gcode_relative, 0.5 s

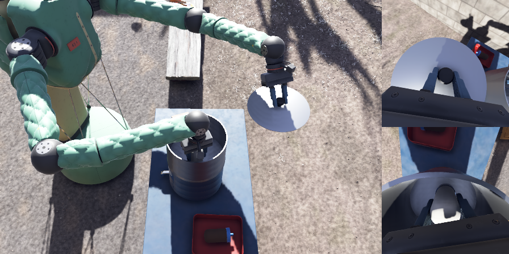R 877 -322 939, 0 0 -100, -71 -70 0, 52. L 1112 -47 1073, 41 -47 -79, -75 -66 0, 33. Base. Camera 1163 -1043 2144, -24 56 -80, 92 39 0

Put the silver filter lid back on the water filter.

T1 G91 G1 X0.3 Y0.4 Z-0.1 A-0.5 B-0.1 C-59.7 S39.5
T2 G91 G1 X0.0 Y0.0 Z0.0 A0.0 B0.0 C0.0 S21.4
